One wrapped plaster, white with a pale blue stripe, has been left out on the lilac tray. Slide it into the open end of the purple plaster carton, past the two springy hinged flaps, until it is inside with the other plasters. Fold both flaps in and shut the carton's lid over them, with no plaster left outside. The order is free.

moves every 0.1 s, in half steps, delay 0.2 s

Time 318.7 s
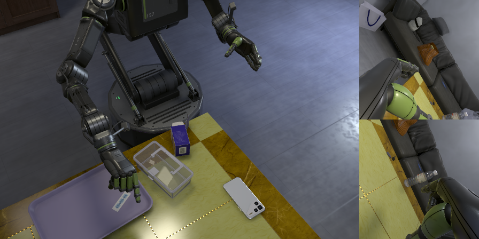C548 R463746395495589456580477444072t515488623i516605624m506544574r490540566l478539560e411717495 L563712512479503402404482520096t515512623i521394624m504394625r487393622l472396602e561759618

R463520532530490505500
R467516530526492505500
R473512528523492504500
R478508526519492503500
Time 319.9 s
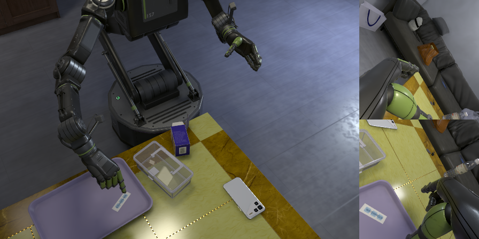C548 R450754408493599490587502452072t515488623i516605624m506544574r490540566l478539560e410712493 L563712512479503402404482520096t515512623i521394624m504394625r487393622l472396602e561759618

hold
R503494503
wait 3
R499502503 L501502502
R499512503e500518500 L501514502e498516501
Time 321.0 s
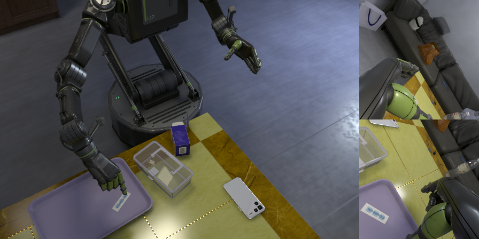C548 R450760408493599490587502452072t515488623i516605624m506544574r490540566l478539560e411718493 L563718512479504402404482520096t515512623i521394624m504394625r487393622l472396602e561765619

R501540502e500544500 L501542502e498542501
R501534502e500540500 L501536502e501540497
R501536502e500540500 L501538502e500540500
R501538502e500540500 L501538502e500540500
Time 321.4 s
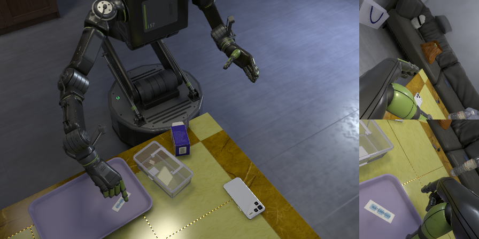C548 R450770408493599490587502452072t515488623i516605624m506544574r490540566l478539560e411727493 L563729512479503402404482520096t515512623i521394624m504394625r487393622l472396602e560774619

R501536502e500538500 L501536502e501540497
R500534500e500538500 L501536502e501540497
R500528500e499536498 L501530502e504538494
R501518502e499528498 L501518502e504530490
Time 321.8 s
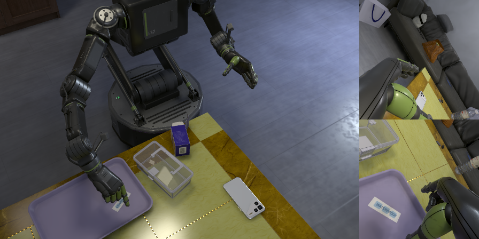C548 R450778408493599490587502452072t515488623i516605624m506544574r490540566l478539560e411736493 L563737512479503402404482520096t515512623i521394624m504394625r487393622l472396602e561783619

Le503512492
hold
hold
hold
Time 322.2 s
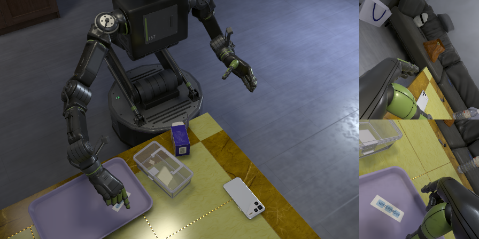C548 R450781408493599490588502452072t515488623i516605624m506544574r490540566l478539560e410739493 L563739512479503402404482520096t515512623i521394624m504394625r487393622l472396602e561787618

hold
R501500502t500510501i500490501
R501504502t500512501i500489501
R501506502502500499500t500513501i500487501
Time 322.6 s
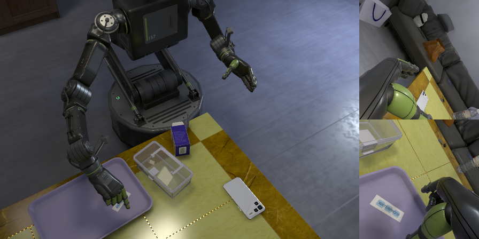C548 R450781409493599490587502452069t515490624i516603625m506544574r490540566l478539560e410739493 L563739512479503402404482520096t515512623i521394624m504394625r487393622l472396602e561787618

R501508502t500510497i499487490
R501512504501500497500t500511491i500486486
R501518504503500497500t501513483i501489484
R500522504506500498500i501491490
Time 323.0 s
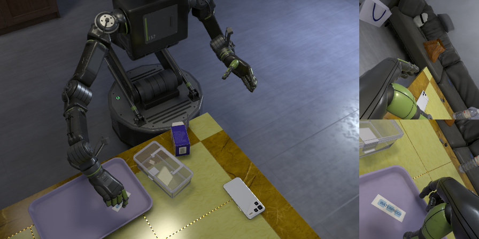C548 R450784409494599491587501452041t515507622i515582617m506544574r490540566l478539560e411740493 L563739512479503402404482520096t515512623i521394624m504394625r487393622l472396602e561787618

R500524504506500498500t500509490i500497496
R500526504506500498500t499504497i500497499
R500526504506500498500t500504499
R502524506t500501499i500497499r500500499
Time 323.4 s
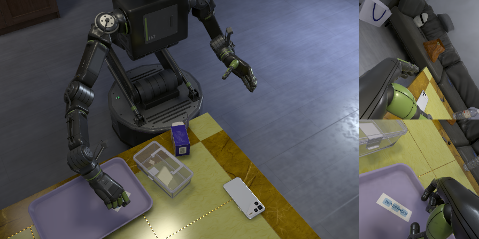C548 R450789410496600496587502452026t516518607i516575608m506544574r490540566l478539560e413741493 L563739512479503402404482520096t515512623i521394624m504394625r487393622l472396602e561787618

R502520506503500497500t501504499i501494499m500500498r500500497l501500498
R500514504t500500499i500499500m501500500r500500499l501500500
R498508501502500499500t501500500m500500501r500500501
R501506502t500499501i500503501m500500501l500500501
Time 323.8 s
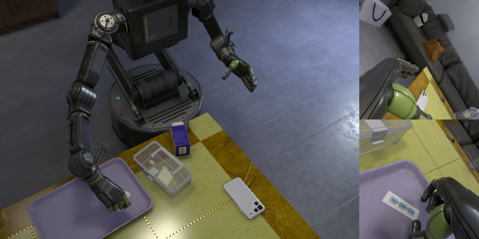C548 R450794411498600498588501452021t516521606i517571607m506544573r490540565l479539559e415743493 L563739512479503402404482520096t515512623i521394624m504394625r487393622l472396602e561787618

R501504502502500499500
Ri500501500
hold
R501498502
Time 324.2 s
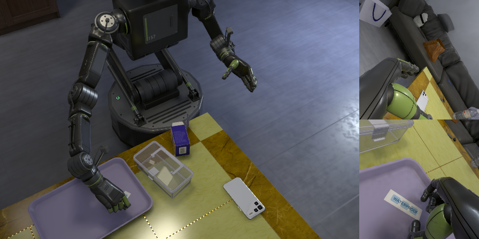C548 R450796411498600499588502452024t516520607i517573608m506544574r490540566l479539560e416742493 L563739512479503402404482520096t515512623i521394624m504394625r487393622l472396602e561787618

hold
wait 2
R500506500
R499514498
R501518497
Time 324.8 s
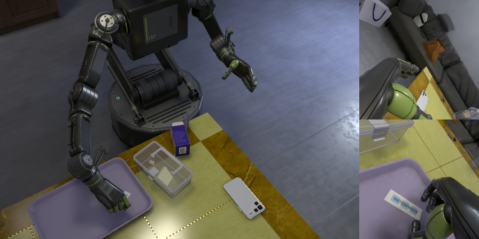C548 R450796411498600500588502452024t516520607i517574608m506544574r490540566l479539560e416742493 L563739512479503402404482520096t515512623i521394624m504394625r487393622l472396602e561787618

R499518498
R500514500
R501508502
R501508502
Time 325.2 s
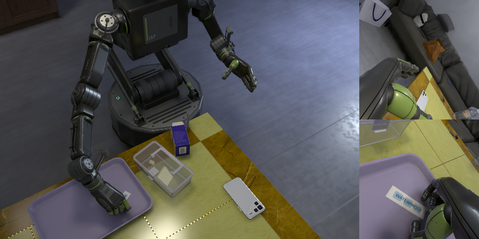C548 R450800410498600500588501452024t516520607i517573607m506544574r490540566l479539560e419742492 L563739512479503402404482520096t515512623i521394624m504394625r487393622l472396602e561787618

hold
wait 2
Rt501505500i500496501
hold
hold
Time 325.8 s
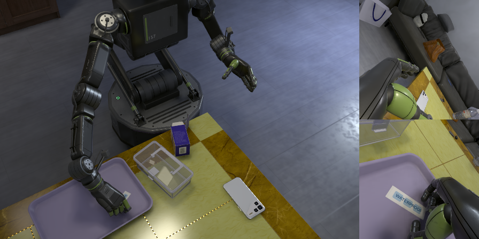C548 R450800410498600499588501452023t516520606i517573607m506544574r490540566l479539560e420742492 L563739512479503402404482520096t515512623i521394624m504394625r487393622l472396602e561787618

Rt500503500i500496501
Ri500496501
Rt500497500
Ri501496501
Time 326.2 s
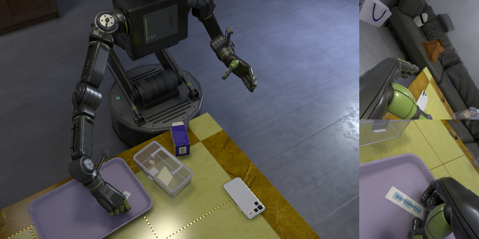C548 R450800410499600499588501452016t517525606i517568607m506544574r490540566l479539560e420742492 L563739512479503402404482520096t515512623i521394624m504394625r487393622l472396602e561787618

Ri501496501
hold
Ri500496501
Ri500496501
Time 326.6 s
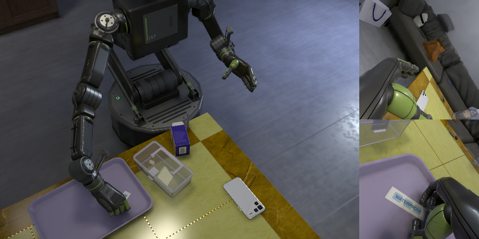C548 R450800410499600499588501452016t517522606i518564607m506543574r490540566l479539560e420742492 L563739512479503402404482520096t515512623i521394624m504394625r487393622l472396602e561787618

Ri500496501
Ri500496501
Ri500496501
Ri500496501
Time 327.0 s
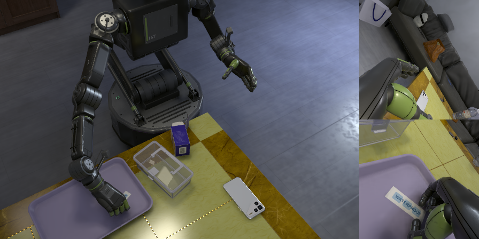C548 R450800410499600499588501452015t517522606i518560607m506543574r490540566l479539560e420742492 L563739512479503402404482520096t515512623i521394624m504394625r487393622l472396602e561787618

Rt500501500i500500501
R495508504501500502500t500504499i500498499m500500499r500500498l500500499
Rt500507498i501496497m500500497r500500497l501500497
Rt500507498i501494497
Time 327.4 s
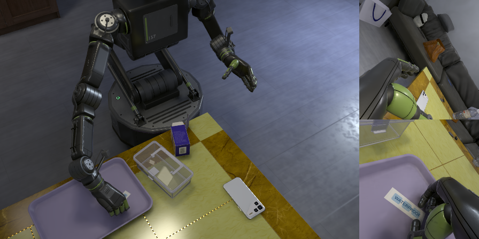C548 R450800410499600499588500452014t517521607i518558608m506543574r490540566l479539560e419742492 L563739512479503402404482520096t515512623i521394624m504394625r487393622l472396602e561787618

R496508501m500500497r500500497l501501497
Rt500504498m500500497r500500497l501500497
Rm500500497
Rm500500497r500500497l500500498
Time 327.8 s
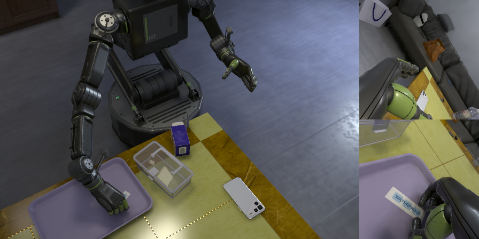C548 R450800410499600499588501452012t517525607i518561608m506544571r490540563l479539556e419742492 L563739512479503402404482520096t515512623i521394624m504394625r487393622l472396602e561787618

hold
Rm500500497r500501497l500500498
hold
Rm500500497r500501498l500501498
hold
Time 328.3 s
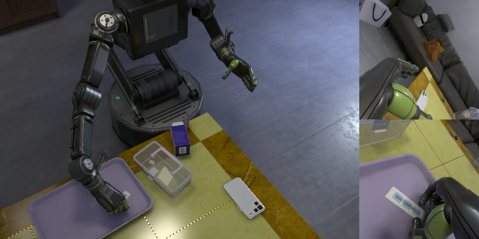C548 R450800410499600499588501452012t517525607i518561608m506544566r490540559l479539553e419742492 L563739512479503402404482520096t515512623i521394624m504394625r487393622l472396602e561787618

hold
R499506503t500503498i501493497m500501499r500501499l500501499
R499502503t500502498
R499498503i501494498m500501499l500501499
R499492503t500501498r499501499
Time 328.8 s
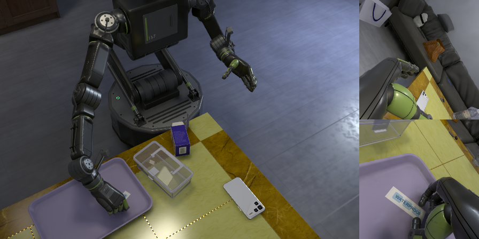C548 R450800410498600499588501452013t517525607i518561608m506544564r490541557l478541551e419743492 L563739512479503402404482520096t515512623i521394624m504394625r487393622l472396602e561787618

R498484501r499502499
R500476500
R503470501r500501500l501500501
R501472502m500500501
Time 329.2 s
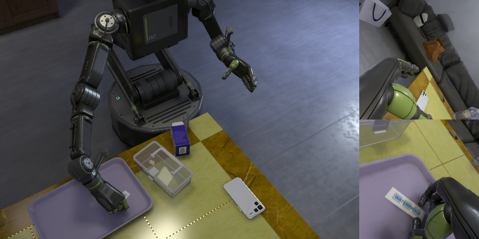C548 R450798410498600499588501452013t517524607i518560608m506545563r490543556l478542551e418742492 L563739512479503402404482520096t515512623i521394624m504394625r487393622l472396602e561787618

R499482503r500500501
R501492502t500501499
hold
hold
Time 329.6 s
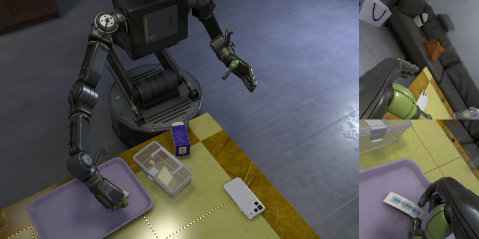C548 R450794410498600499588501452013t517524607i518560608m506545564r490543557l479542551e416742493 L563739512479503402404482520096t515512623i521394624m504394625r487393622l472396602e561787618

R500494500 L501496502
R500482500e497484499 L501486502e500486500
R501468502e498470501 L501470502e500472500
R501454502e498460501 L501456502e501460497
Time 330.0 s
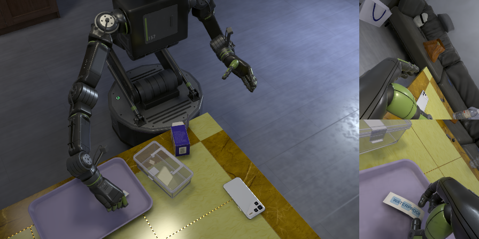C548 R450794410498600499588501452014t517524607i518560608m506545564r490543557l479542551e416742493 L563739512479503402404482520096t515512623i521394624m504394625r487393622l472396602e561787618

R501448502e496458501 L501448502e503456490
R501450502e498458501 L501450502e501458493
R501452502e498458501 L501454502e500458496
R501456502e500460500 L501458502e500460500
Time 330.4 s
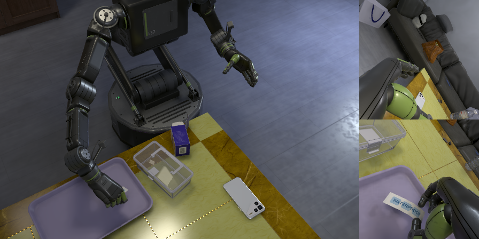C548 R450785410498600499588501452014t517524607i518560608m506545564r490543557l479542551e416734493 L563731512479503402404482520096t515512623i521394624m504394625r487393622l472396602e562779617

R498456501e500460500 L501458502e500460500
R501460502e500460500 L501460502e498460501
R501458502e500460500 L501460502e498460501
R500458500e500460500 L501460502e498460501
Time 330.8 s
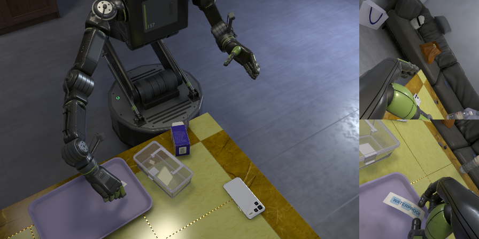C548 R450775410498600499588501452014t517524607i518560608m506545564r490543557l479542551e415723493 L563721512479503402404482520096t515512623i521394624m504394625r487393622l472396602e562768616

R501460502e502460499 L501460502e499460503
R501462502e503460501 L501462502e498458505
R501470502e504464500 L501472502e496462512
R501484502e503478501 L501486502e497478508
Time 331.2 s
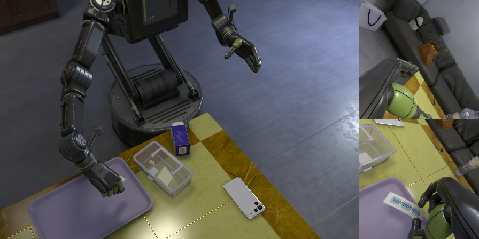C548 R450767410498600499588501452014t517524607i518560608m506545564r490543557l479542551e416714493 L563712512479503402404482520096t515512623i521394624m504394625r487393622l472396602e562759617

R501494502
hold
hold
hold
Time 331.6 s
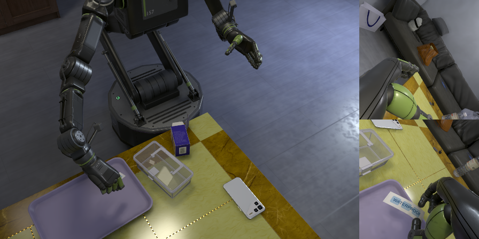C548 R450765410498600499588501452014t517524607i518560608m506545564r490543557l479542551e416711493 L563710512479504402404482520096t515512623i521394624m504394625r487393622l472396602e561756618

R504496509499506498500
R506496521499512496500
R510498537499520492500
R518498551499528487500
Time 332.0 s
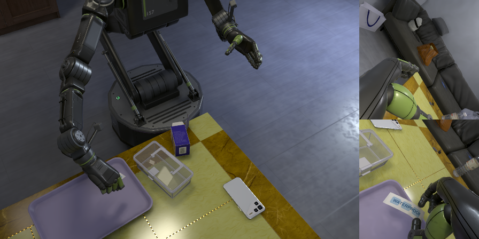C548 R450764411499600499586501449014t517524607i518560608m506545564r490543557l479542551e411714495 L563710512479503402404482520096t515512623i521394624m504394625r487393622l472396602e561757618

R522500560500534485500
R522500560500536485500
R523500562500534485500
R525500561500534485500
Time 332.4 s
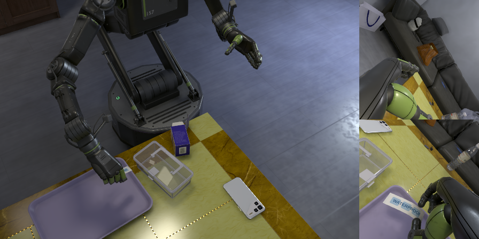C548 R454765422507600498573493432014t517523607i518560608m506545564r490543557l479542551e395721505 L563710512479503402404482520096t515512623i521394624m504394625r487393622l472396602e561757618

R525500561500534485500
R525502563500536485500
R525502563500536485500
R525502561500534485500
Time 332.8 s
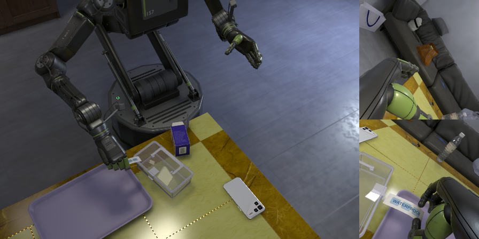C548 R459765435517598494552486416014t517523607i518560608m506545564r490543557l479542551e385722513 L563710512479503402404482520096t515512623i521394624m504394625r487393622l472396602e561757618

R525502561500534485500
R523504562500536485500e504552542
R523504562500536485500
R524504559501536487500
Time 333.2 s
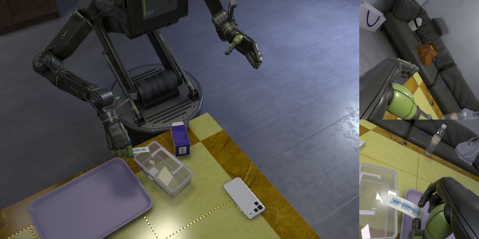C548 R464766448525596489527482405014t517523607i518560608m506545564r490543557l479542551e382730522 L563710512479503402404482520096t515512623i521394624m504394625r487393622l472396602e561757618

R525504561499536487500
R525504561499534487500
R525504561501534487500
R525506563501536487500
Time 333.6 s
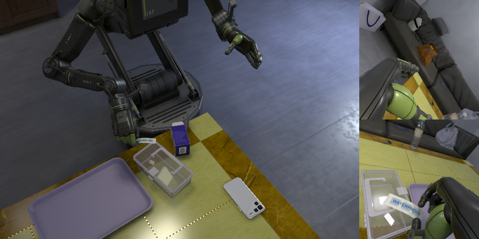C548 R469767461532593480499480402014t517523607i518560608m506545564r490543557l479542551e388743531 L563709512479503402404482520096t515512623i521394624m504394625r487393622l472396602e561757618

R525506563501536487500
R525506563499534487500
R527506562499534487500
R527506562501534487500e562538553
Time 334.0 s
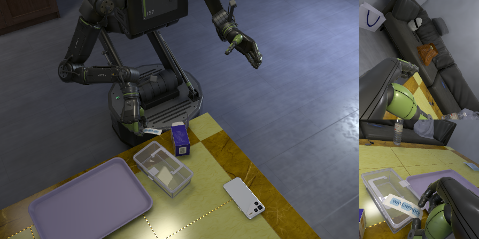C548 R473767472535590473474481405014t517523607i518560608m506545564r490543557l479542551e396752540 L563709512479503402404482520096t515512623i521394624m504394625r487393622l472396602e561757618

R526508561500534485500e560532553
R525512561499536486500e560528558
R525518563499536487500t500503499i500497499r500499500e559524562
R528524564501534487500t500503500i500498500e558518563
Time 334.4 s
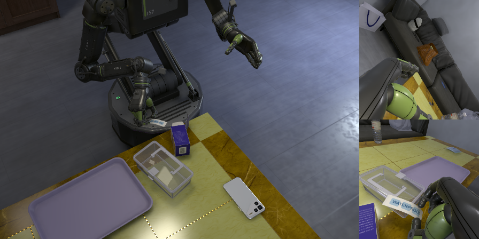C548 R479769487536585462446486417011t517525606i519556606m506545564r490543557l479542551e412762555 L563710512479503402404482520096t515512623i521394624m504394625r487393622l472396602e561757618

R529536566501534487500t501504501i500497502m500499511r500497509l500497508e551512568
R528548569499534487500t501504501r500498509e545506570
R528560569499534487500t500505501i500497501e540500568
R520548550500524489500t500505500
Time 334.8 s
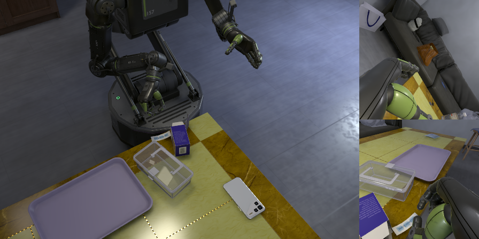C548 R485775501533582453425492434005t517528606i519553607m506543569r490540561l479539555e423765570 L563709512479503402404482520096t515512623i521394624m504394625r487393622l472396602e561757618

Rt500505500
R501504502t500505500
Rt500505500
R499500498500500500500t500504500
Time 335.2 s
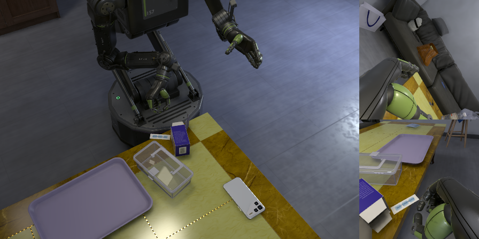C548 R488782509531579448416497446000t517534607i519551608m506544574r490540566l478539559e426765576 L563709513479503402404482520096t515512623i521394624m504394625r487393622l472396602e561757618

Rt500500503i499503503
Rt500487512i497520515
Rt499467518i495540518
Rt497460514i495548511
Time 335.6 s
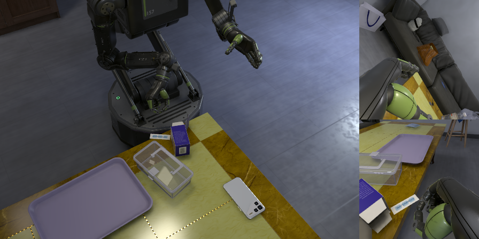C548 R488782509531579447416497446000t517537609i519553610m506544575r490540566l478539559e426765576 L563709513479503402404482520096t515512623i521394624m504394625r487393622l472396602e561757618

R500498500t498464505i499534501
hold
Rt500490498i502505499
hold
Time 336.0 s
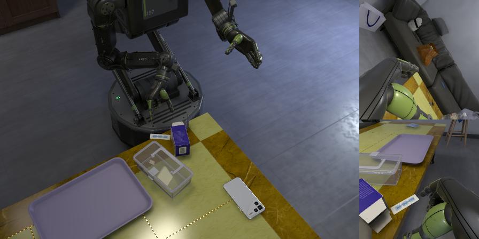C548 R488782509531579448416497445065t515494625i514603624m506544575r490540566l478539559e426765576 L563709513479503402404482520096t515512623i521394624m504394625r487393622l472396602e561757618

hold
R497502497505500496500t500508501i500496501
R492504497509498490500t500516502i500489502
R483504496515498483500i500488501
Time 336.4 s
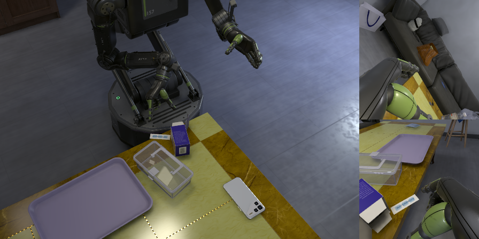C548 R488782509531579448416497445072t515488623i515606624m506544575r490540566l478539559e426765576 L563709513479503402404482520096t515512623i521394624m504394625r487393622l472396602e561757618

R476506494519496477500i500487500
R474508493521496472500i500489500e449494490
R475508493523496471500t500501498i500488500e439492473
R474510493526496473500t500507499i500487500e435490468
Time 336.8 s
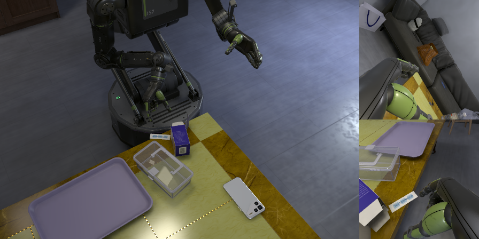C548 R484784509543580458418515444047t515505626i515590625m506544575r490540566l478539559e419764577 L563709513479503402404482520096t515512623i521394624m504394625r487393622l472396602e561757618

R474510493526494473500t500510500i500488500e441486483
R475510493523494471500t500511500i500488500e447484496
R476510494523496471500t500510500i500490500e449482501
R476510494525496471500t500509500i500495500
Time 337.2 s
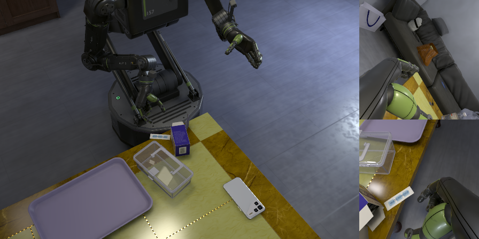C548 R480786508561575474426542447033t515512625i515575625m506544575r490540566l478539559e406761573 L563709512479503402404482520096t515512623i521394624m504394625r487393622l472396602e561757618

R476510494525494471500t500510500i500497500
R476512494524494473500t500502499i500496499m500500499
R477512492524496473500t501512497i502484496m500500497r500500498l501501498
R479514491525496471500t500503499i500497499m500500499r501500500l501500500
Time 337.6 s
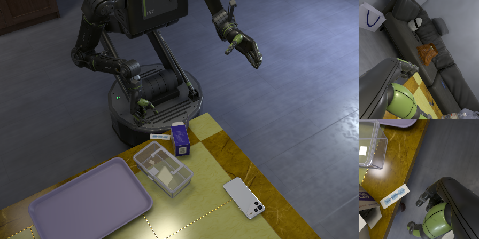C548 R475788508577563489440565454018t515523625i516568626m506544575r490540566l478539559e396757573 L563709512479503402404482520096t515512623i521394624m504394625r487393622l472396602e561756618

R481514490525496471500t501514497i501490497m500500499r500500498l501501499
R483514490523496471500t499499501i498509502m500500502r500500501l500500501
R483516490523494471500t500502500i500499500m500500501e468482480
R486518486523494471500t499494502i499509502
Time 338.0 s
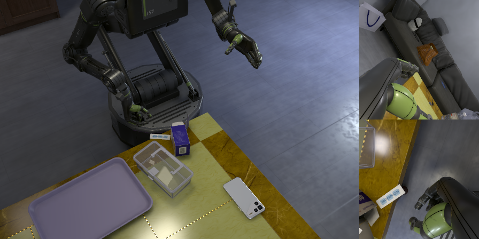C548 R471790506588547501456583466003t516532622i516557623m506544573r490540565l479539559e389753571 L563709512479503402404482520096t515512623i521394624m504394625r487393622l472396602e561756618

R489518483524496473500
R493518481526496473500
R496522480525496471500
R497524477523496471500
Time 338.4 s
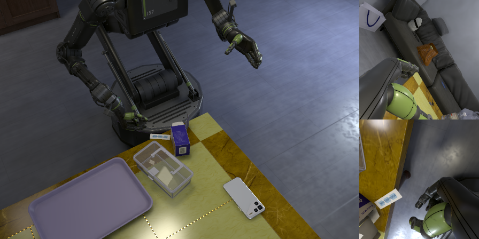C548 R468793503596527511476595481012t515528624i516565625m506544574r490540566l479539559e386751566 L563709512479503402404482520096t515512623i521394624m504394625r487393622l472396602e561757618

R500522478522496474500
R502514484516496481500
R503510490510498487500
hold
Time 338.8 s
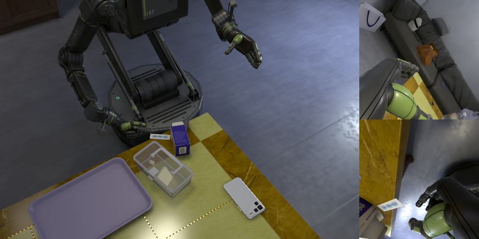C548 R468797499599504516496600497013t515527624i515566625m506544574r490540566l479539559e390754559 L563709512479503402404482520096t515512623i521394624m504394625r487393622l472396602e561757618

R499500498502500499500
R500498500
hold
hold
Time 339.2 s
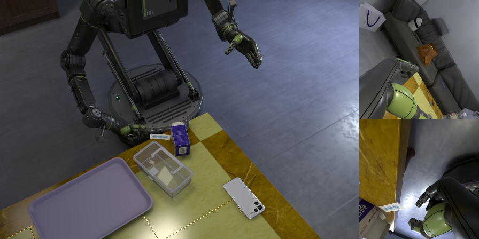C548 R468798498599500517500600500013t515527624i515566625m506544574r490540566l479539559e391754558 L563709512479503402404482520096t515512623i521394624m504394625r487393622l472396602e561757618

hold
R502500499
hold
hold
R500500500
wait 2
R509500494
R517498489
R526498483
